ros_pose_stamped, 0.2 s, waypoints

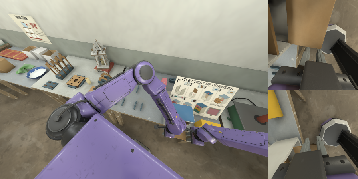R 394 -225 70, 3 1 -100, -94 -33 -4, 24. L 338 -71 71, 2 4 -100, -94 -33 -3, 24. Base. Camera 111 40 773, 48 32 -81, 55 -83 0
right_pose: {position: {x: 0.3943, y: -0.2254, z: 0.0699}, orientation: {x: -0.817, y: 0.577, z: -0.010, w: 0.015}}
right_gripper: {position: 0.0239}
left_pose: {position: {x: 0.3381, y: -0.0709, z: 0.0714}, orientation: {x: -0.816, y: 0.577, z: 0.002, w: 0.022}}
left_gripper: {position: 0.0238}
base: {forward: 0.0000, left: 0.0000, turn_left: 0.000}

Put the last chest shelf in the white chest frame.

right_pose: {position: {x: 0.4023, y: -0.2217, z: 0.0718}, orientation: {x: -0.826, y: 0.563, z: -0.013, w: 0.014}}
right_gripper: {position: 0.0237}
left_pose: {position: {x: 0.3436, y: -0.0767, z: 0.0727}, orientation: {x: -0.826, y: 0.563, z: -0.008, w: 0.015}}
left_gripper: {position: 0.0237}
base: {forward: -0.0006, left: 0.0000, turn_left: 0.000}
